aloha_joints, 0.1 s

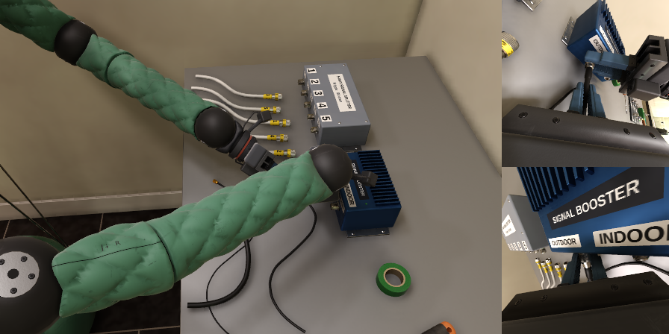R joints 60 41 -72 68 -81 53 24, 971 -282 894, 25 55 -80, -11 -81 -58, 19. L joints 42 3 -61 73 5 -36 85, 909 -273 890, 73 -52 -45, -10 -73 67, 9. Torso joints 833. Camera 672 -861 1637, 15 65 -75, 97 -23 0
[0.735, 0.056, -1.073, 1.281, 0.091, -0.622, 1.489, 0.09, 1.053, 0.710, -1.264, 1.182, -1.418, 0.925, 0.417, 0.18, 0.833]

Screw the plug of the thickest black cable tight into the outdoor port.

[0.735, 0.057, -1.073, 1.281, 0.092, -0.620, 1.488, 0.06, 0.924, 0.696, -1.084, 1.120, -1.147, 0.907, 0.170, 0.08, 0.834]
